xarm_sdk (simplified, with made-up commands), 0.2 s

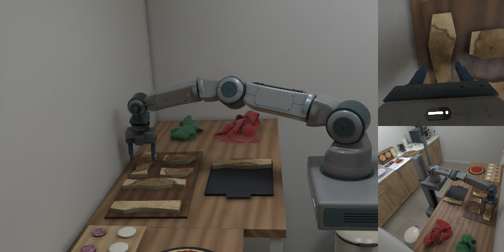R 778 -204 48, 8 -14 -99, -99 -7 -7, 72. Base. Camera 300 1421 707, 17 -94 -31, -99 -15 -7
arm.set_servo_cartesian([778.2, -204.0, 48.4, -175.8, -8.2, -86.5])
arm.set_gripper_position(554)
base.move(0.0, 0.0, 0.0)

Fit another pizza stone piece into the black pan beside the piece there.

arm.set_servo_cartesian([778.3, -208.5, 30.2, -175.9, -8.2, -86.5])
base.move(-0.1, 0.0, 0.0)
